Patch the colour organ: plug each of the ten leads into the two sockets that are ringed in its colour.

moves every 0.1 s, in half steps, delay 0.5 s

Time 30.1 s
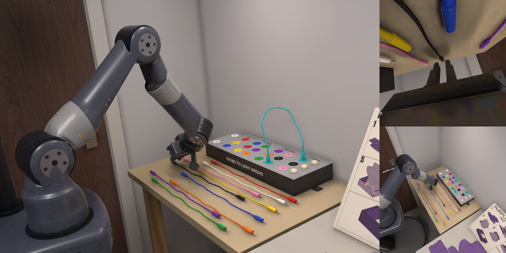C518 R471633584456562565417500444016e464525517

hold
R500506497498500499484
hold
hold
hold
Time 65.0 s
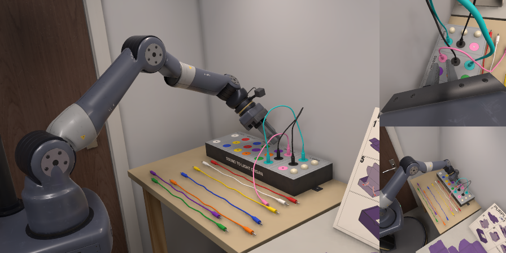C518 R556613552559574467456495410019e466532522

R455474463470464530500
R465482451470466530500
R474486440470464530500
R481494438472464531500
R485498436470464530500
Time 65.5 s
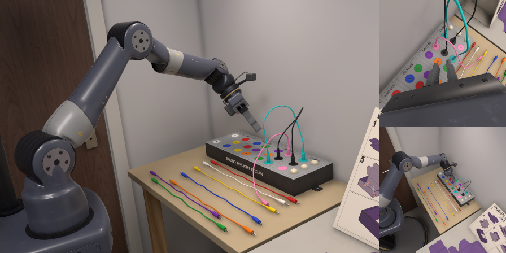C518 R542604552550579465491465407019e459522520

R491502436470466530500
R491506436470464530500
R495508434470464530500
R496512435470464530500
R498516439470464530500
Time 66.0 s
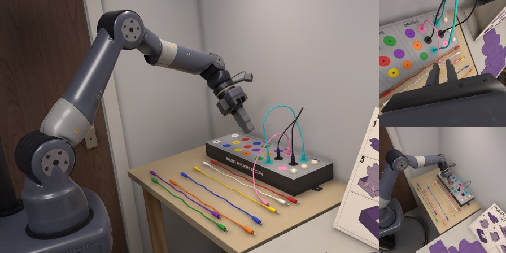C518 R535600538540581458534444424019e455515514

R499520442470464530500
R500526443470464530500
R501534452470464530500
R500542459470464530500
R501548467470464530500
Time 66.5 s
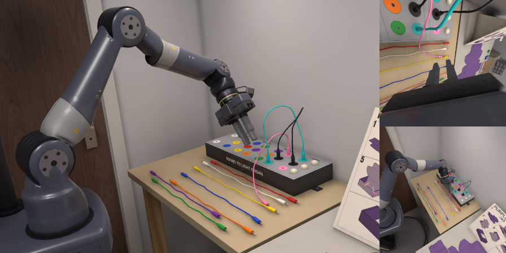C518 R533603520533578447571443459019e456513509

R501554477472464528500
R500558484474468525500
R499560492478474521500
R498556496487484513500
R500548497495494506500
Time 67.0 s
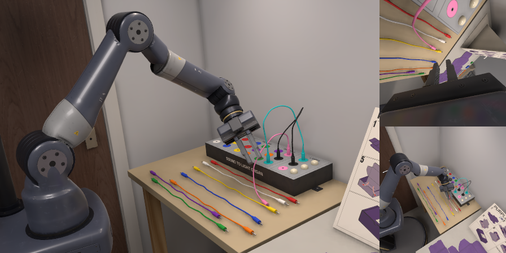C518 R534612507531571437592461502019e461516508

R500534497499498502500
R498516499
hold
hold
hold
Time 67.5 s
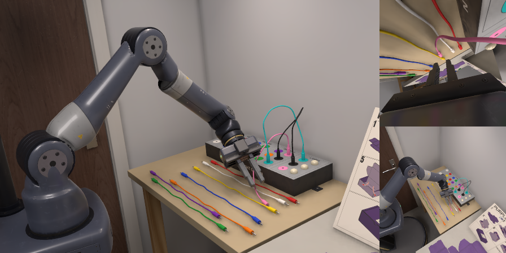C518 R534628505533565431594482529019e468526513

hold
R505502481503500500496
R511506465
R513508462
R510508469502500501500
R506514477
R504518485
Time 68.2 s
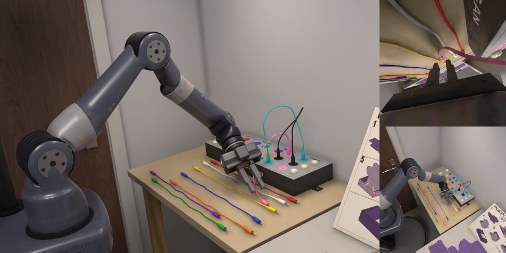C518 R534631505533565431594483530019e470529514

R507510495
R512500502
R509504502
R503508500
R498506499
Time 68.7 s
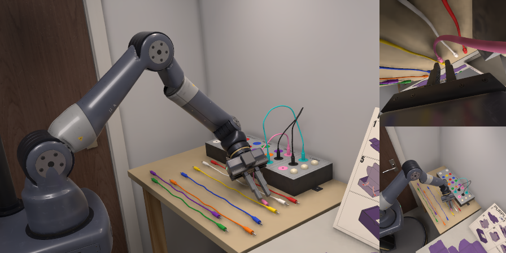C518 R537634497533566432594483529015e473530510

hold
R500506500501498498485
hold
hold
hold
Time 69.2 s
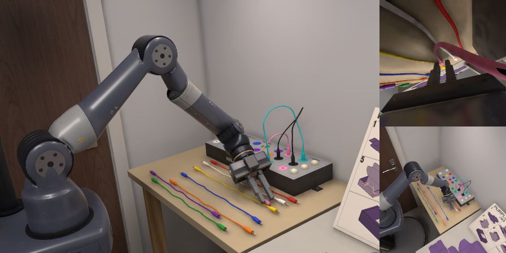C518 R539636497533566432594483529015e474532510

R503504500503500500500
hold
hold
hold
R503488503
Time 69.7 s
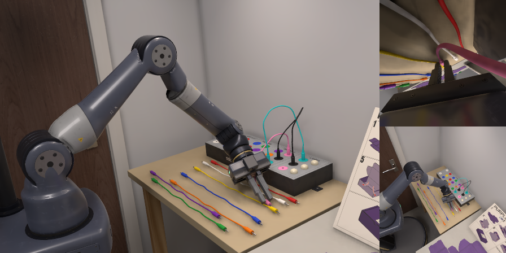C518 R539636497533565432594483530010e474532510

R505470504506500499500
R505462507515506497500
R504464508525512495500
R505464509538518492500
R505466509548522492500
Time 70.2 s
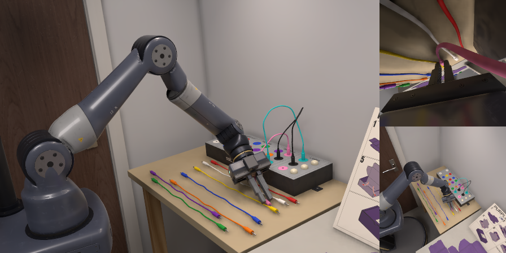C518 R539636497533566432594483529009e474532510

R505466512552522493500
R507468516550522492500
R509470518552524491500
R509470520553524492500
R509472520550522492500
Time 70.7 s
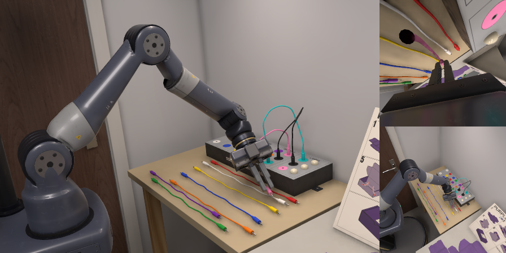C518 R540628499531576443595475518009e470523505

R509472520552522491500
R511472522552522491500
R512472523553524492500
R514476524552524493500
R512476526550522492500
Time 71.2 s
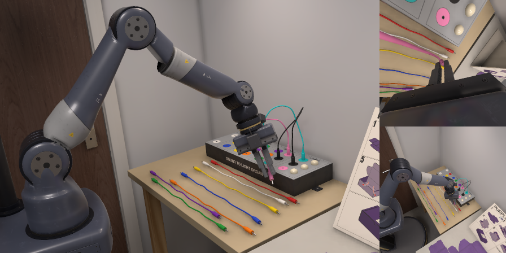C518 R542620504528593478593468482009e465512493

R513478529552522491500
R514480527550522492500
R518484528542518493500
R519490531532514495500
R519506531518510497500
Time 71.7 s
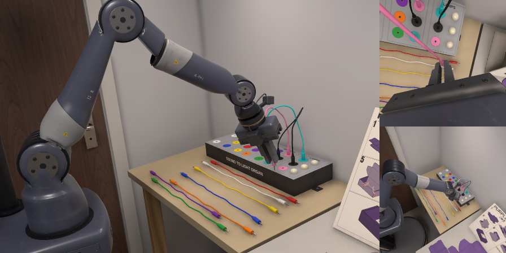C518 R546613510535592517583478449009e461507484

R517522527507504498500
R513534519
R506538508
R502524501
hold
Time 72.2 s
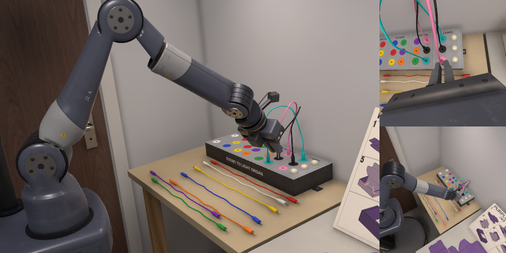C518 R551608519547576545571498429009e462507481

hold
hold
hold
R497506500498500499500
R499512502497500497500
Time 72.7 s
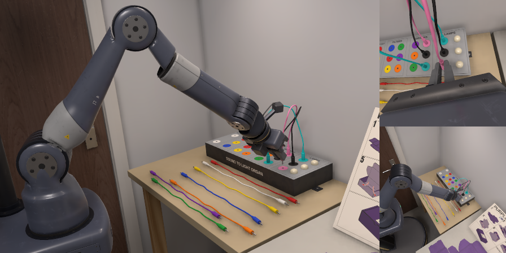C518 R554616523548574546569500428009e468513484

R499514502
R497512500
R498512499
R498510499
hold
R498506499
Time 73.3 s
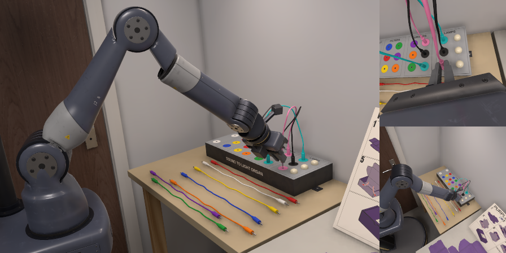C518 R554618523549574545569498428009e468513484

hold
hold
hold
R498502499
R498498499499500502510
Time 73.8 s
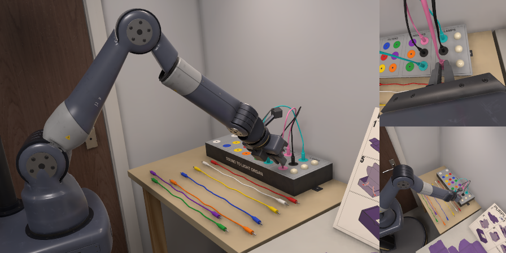C518 R554620523549574546569498428009e470515484

R498498499499500502505
R498498499500500500500
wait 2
R502498501
R503498503
hold
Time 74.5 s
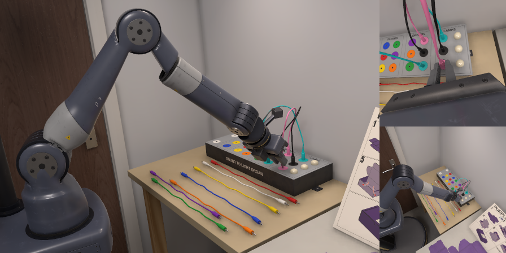C518 R554620523549575545569498428014e470515484

hold
R498498499500500500485
hold
hold
hold
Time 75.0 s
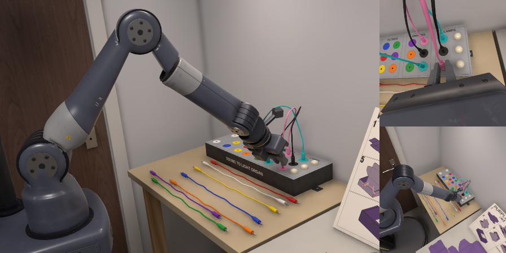C518 R554620524549575545569498428014e470515485

hold
R500506500
R498514499
R498522499
R498526499
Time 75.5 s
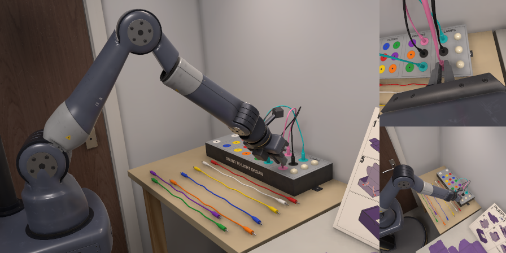C518 R555620524549575545569498428009e470515485

R498530499
R498530499
R498526499
R498524499
R498518499
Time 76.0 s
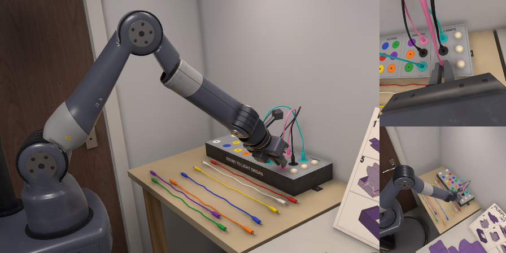C518 R554621524550574546570498428009e471516485

R498510499
R498504499
R500498500
hold
hold
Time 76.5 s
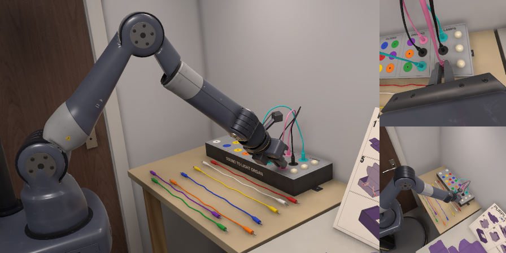C518 R555623524550573547570498428009e472517485

hold
R498498499498500499510
hold
hold
hold
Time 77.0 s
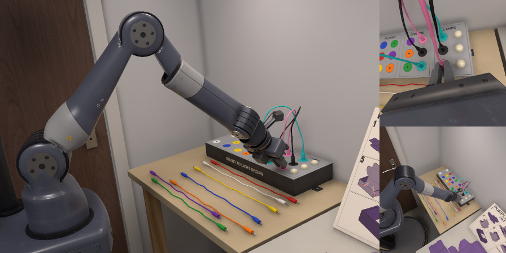C518 R554623524549575545569498428009e471516485

R491488492
R477468481
R458456473503502503500
R444456470504506508500
R435462475503514518500
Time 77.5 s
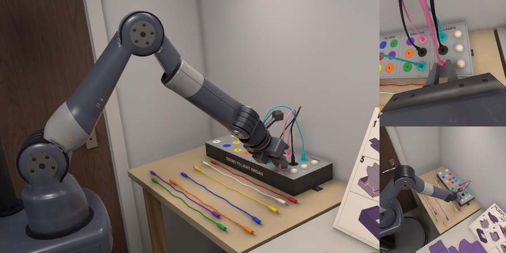C518 R555622524549575545569497428019e471516485

R426468483503522531500
R418474492504528539500
R419484501506530543500
R417492510507532545500
R418498518507532545500
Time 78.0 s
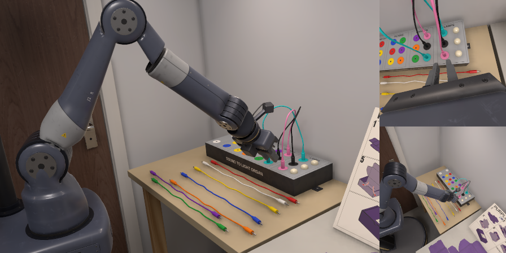C518 R545614518547576544567502426019e463508482

R419502527506532546500
R422506532506534546500
R425510534506534543500
R426512537507532545500
R427514538507532545500
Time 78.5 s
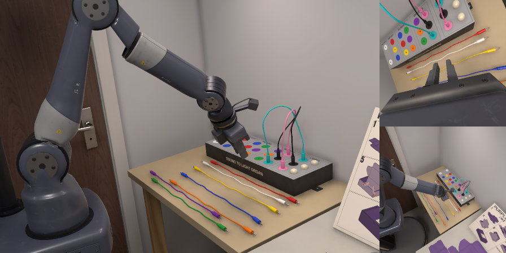C518 R523609518527588538539526412019e449499481

R430516541506532546500
R432516542507532545500
R435518542507532545500
R433520544507532545500
R436520543507532545500
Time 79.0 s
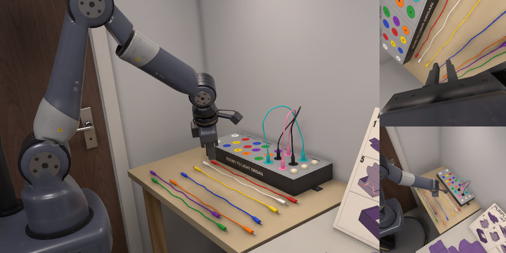C518 R502611527500592539495539408019e445498484

R438520545507532545500
R438522545506532543500
R438524545506532543500
R439526546507532545500
R442530543507530539500
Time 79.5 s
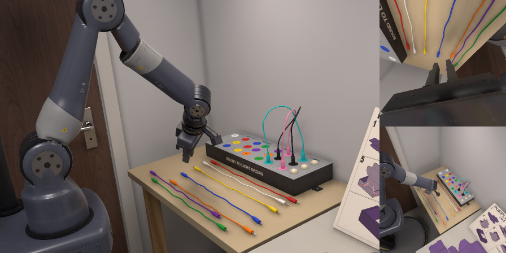C518 R483616539476585548452532418019e449501489

R445532542504524529500
R452534536503514518500
R463534526502506510500
R479524513
R491510505
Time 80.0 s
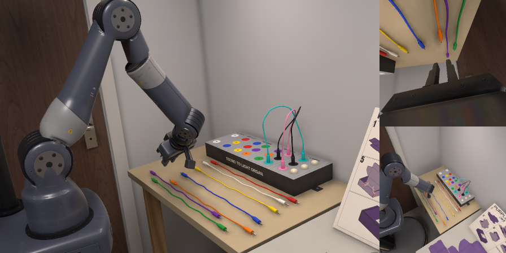C518 R467623552460568562421509439019e456507497

hold
hold
hold
hold
hold
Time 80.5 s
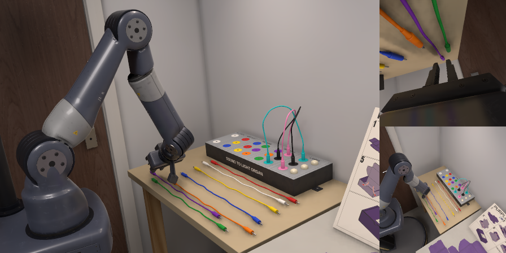C518 R457631560458561567415499447019e461515506

hold
R501498498
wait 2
R500500497
hold
R497500500500500500497
R490504512
R483508524
R482508529
R484508526501498498500
R487514515
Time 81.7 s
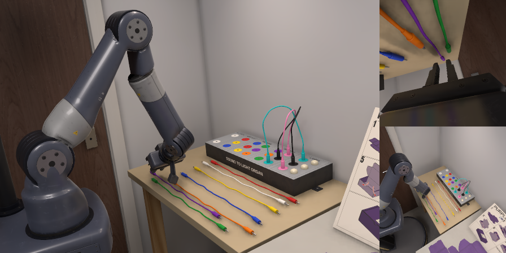C518 R457631560458562567415500447019e461515506

R492518506
R497516503
R500512500
hold
R500502497
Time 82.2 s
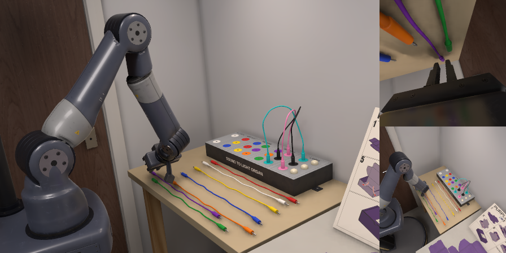C518 R454634566458562567416500446016e459517512

R500502497500500500483
hold
hold
hold
hold
hold
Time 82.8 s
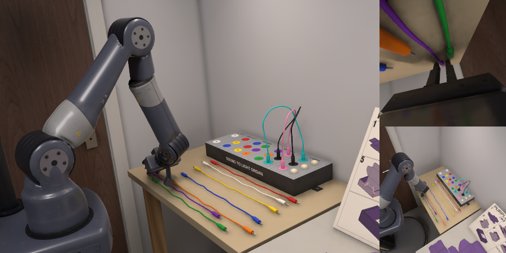C518 R453637567458561567416500446016e461520514

R513480497498500499500
R528456497497498495500
R545446496493490484500
R557450497490482474500
R565458496486476463500
R568464496481474456500
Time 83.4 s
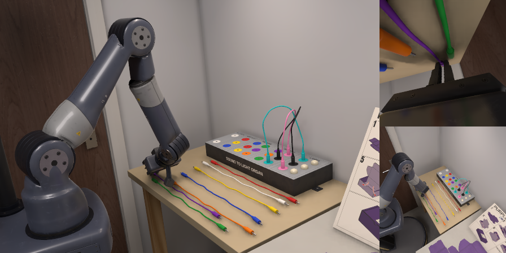C518 R453637567457561567416500446009e461520514

R571466496481472454500
R571470496481472454500
R573472496481472454500
R575472497482470452500
R575476494482470452500
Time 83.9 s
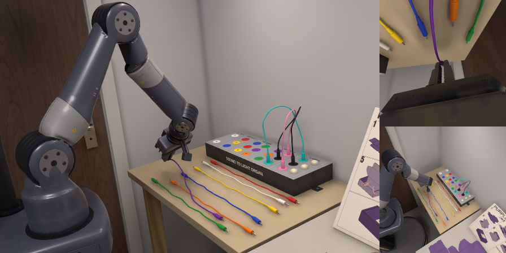C518 R468624566465576554426513434009e454510507

R575476494480470452500
R576476495480472452500
R579478495482472452500
R580480493482470452500
R576482495481470454500
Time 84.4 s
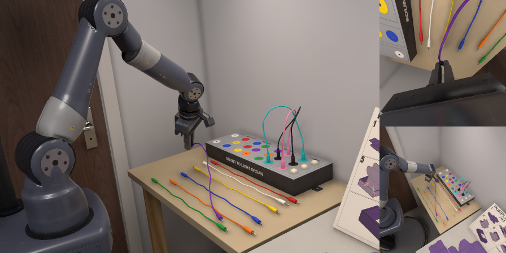C518 R488617566491594533457526414009e447505505

R581484496481470451500
R581486496481472451500
R579490495483474458500
R581496496485478465500
R579510495491486477500
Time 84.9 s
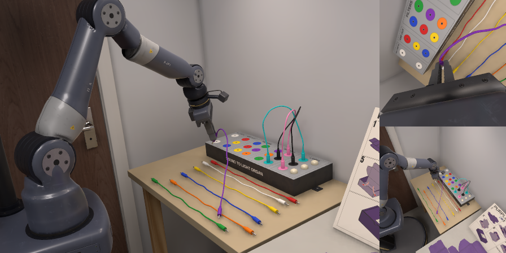C518 R510611565527595519494521402009e445505507

R572522497496494486500
R547534497499498494500
R521538499
R506524499
R500508497
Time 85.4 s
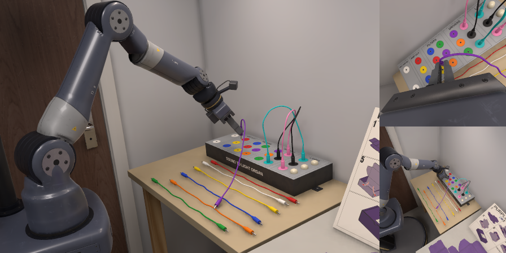C518 R532609565557581515523502403009e449509510

hold
hold
hold
hold
hold
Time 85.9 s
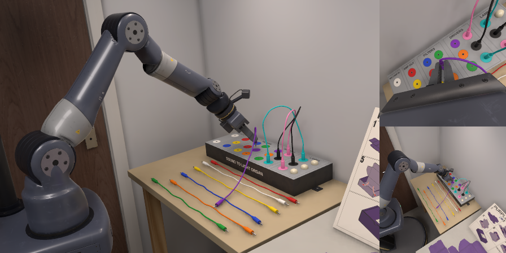C518 R541616565560579515524500403009e457516514

hold
hold
hold
hold
hold
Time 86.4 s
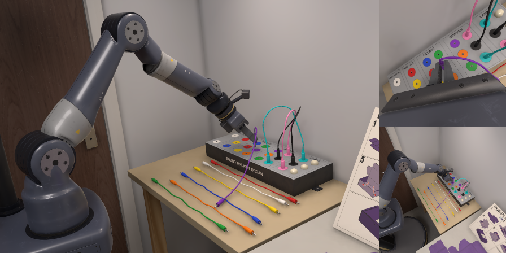C518 R541616565560579515524500403009e457516514

hold
hold
hold
hold
hold
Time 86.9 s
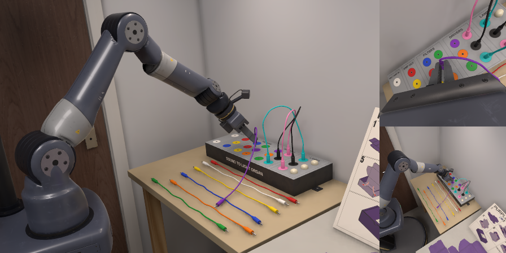C518 R541616565560579515524500403009e457516514

hold
hold
hold
hold
hold
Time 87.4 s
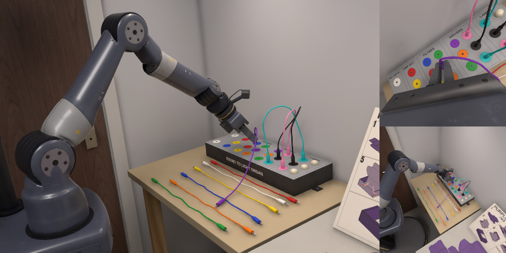C518 R541616565560579515524500403009e457516514

R500504497498500499500
R501512496496500499500
R500514497
R500512497
R498512499
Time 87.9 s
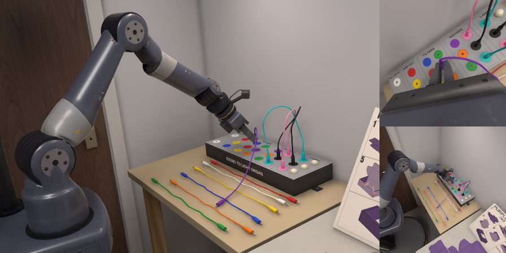C518 R541616565560579515524500403009e457516514

R498516496
R500524497
R500530497
R498530496
R498534496
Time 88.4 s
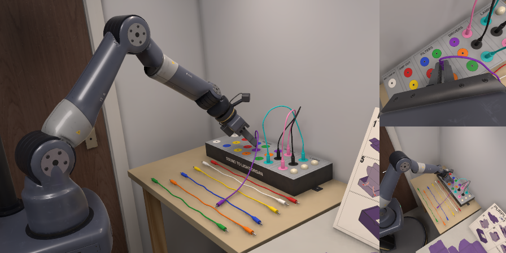C518 R541620564560579514524498403009e458518515

hold
hold
R497516497
R498508496
R498500496
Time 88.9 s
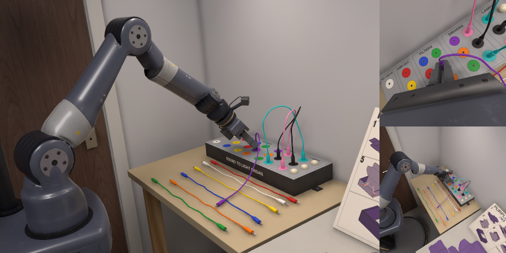C518 R541623564562577514524499403009e459519516

R498496496
R498494496
hold
hold
R497494497500500500510
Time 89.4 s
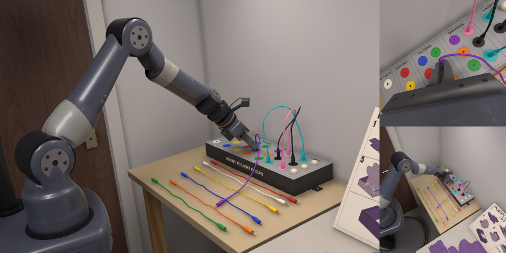C518 R542623564561578514524499403009e459520516

hold
hold
hold
R491488495
R474470491
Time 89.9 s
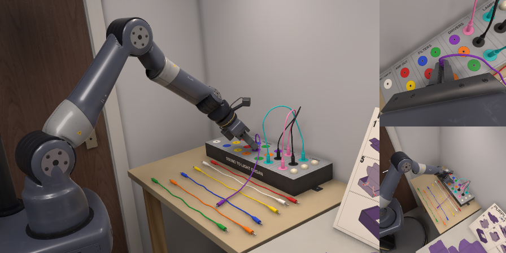C518 R542623564560579514524499403009e459520516

R457458486499498502500
R450456479495498506500
R446462471489496517500
R444468467482490529500
R445474460478486539500
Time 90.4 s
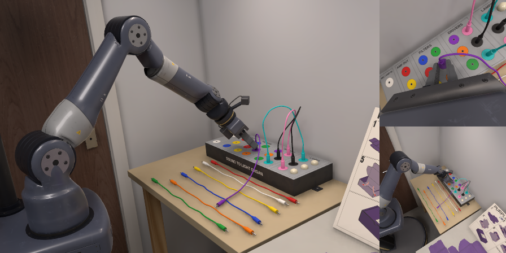C518 R540621564560579514524498403019e458519515

R447482454476484542500
R449490445473484545500
R457500439473484545500
R465508435473484548500
R475516433473484548500
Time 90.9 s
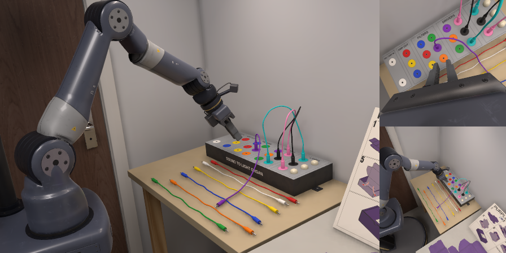C518 R526611557546588508531493405019e449508509

R482524431472484547500
R486528432472484544500
R489530434473484545500
R494532435473484545500
R496534435472484544500
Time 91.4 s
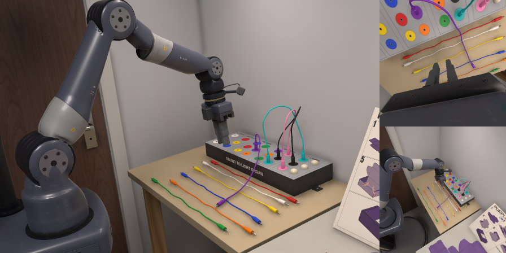C518 R514610542506599489549488414019e452508505

R498536436472482544500
R500538440477486538500
R500544443483490530500
R501544454490492518500
R501540467494496508500
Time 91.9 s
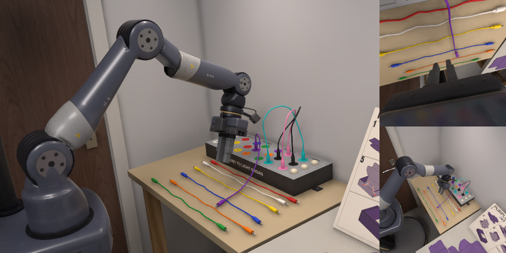C518 R511618524468587462566492426019e467521508

R500528482
R500514490
hold
hold
hold
